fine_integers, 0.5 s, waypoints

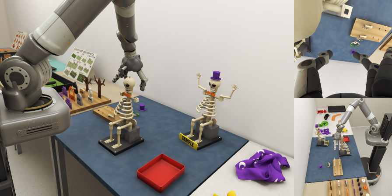R 585 197 266, 27 12 -96, -35 94 2, 63, tips 0 -45 176, 30 125 157, 0 42 178, -30 123 158. Base. Camera -13 -755 636, 54 76 -37, 82 -56 5
58531,19651,26572,-4990,28054,1067,6296,0,-4453,17611,3034,12494,15681,0,4173,17764,-3034,12336,15827,0,0,0

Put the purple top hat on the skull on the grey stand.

69146,31231,16114,-901,26827,692,6343,0,-4444,17620,3034,12442,15695,0,4241,17769,-3034,12555,15645,-5,-1,1
